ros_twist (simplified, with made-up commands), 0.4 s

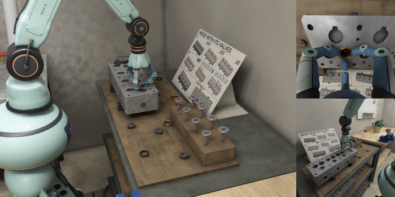R 407 51 125, 0 1 -100, 48 88 0, 33, tips 0 -25 132, 22 12 132, -21 11 132. Base. Camera 147 -1128 681, 21 86 -45, 97 -26 -4

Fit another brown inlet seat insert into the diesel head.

twist: {linear: {x: 0.001, y: -0.001, z: 0.010}, angular: {x: 0.00, y: 0.00, z: 0.09}}
gripper: {position: 0.050}
thumb: {thumb_x: 0.000, thumb_y: -0.018, thumb_z: 0.010}
index: {index_x: 0.023, index_y: 0.015, index_z: 0.020}
middle: {middle_x: -0.025, middle_y: 0.016, middle_z: 0.020}
cmd_vel: {linear: {x: 0.000, y: 0.000}, angular: {z: 0.000}}
